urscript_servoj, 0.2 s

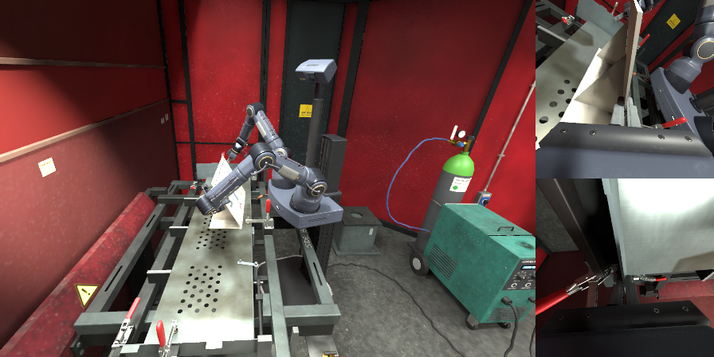R joints 38 28 -36 102 72 35 -111, 343 -612 167, 53 -14 -84, 26 97 0, 3. L joints -1 58 -7 75 39 88 76, 470 42 220, -48 -77 -41, -83 26 49, 3. Torso joints 575. Base. Camera 647 1117 836, -32 -85 -41, -94 33 5
servoj([0.6660, 0.4812, -0.6234, 1.7732, 1.2511, 0.6100, -1.9398]) # right
rq_move(248) # right
servoj([-0.0216, 1.0204, -0.1298, 1.3067, 0.6831, 1.5401, 1.3231]) # left
rq_move(249) # left
set_torso([0.575])
set_base([0.000, 0.000, 0.0000])

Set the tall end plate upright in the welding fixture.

servoj([0.6980, 0.5106, -0.5993, 1.7678, 1.2966, 0.5999, -1.9942]) # right
rq_move(255) # right
servoj([-0.0196, 1.0220, -0.1275, 1.3072, 0.6861, 1.5400, 1.3191]) # left
rq_move(254) # left
